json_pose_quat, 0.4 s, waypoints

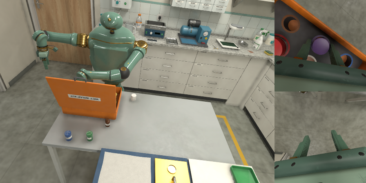R 364 -430 246, 1 0 -100, 94 33 1, 59. L 447 -224 46, 13 -36 -92, -93 -38 2, 48. Base. Camera 1436 226 941, -79 2 -62, -6 99 11
{"right": {"position": [0.364, -0.430, 0.246], "rotation": [0.004, 0.578, 0.816, 0.004], "gripper": 0.059}, "left": {"position": [0.447, -0.224, 0.046], "rotation": [0.116, 0.814, -0.547, 0.156], "gripper": 0.048}, "base": [0.000, 0.000, 0.000]}

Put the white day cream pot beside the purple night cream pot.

{"left": {"position": [0.447, -0.224, 0.060]}}
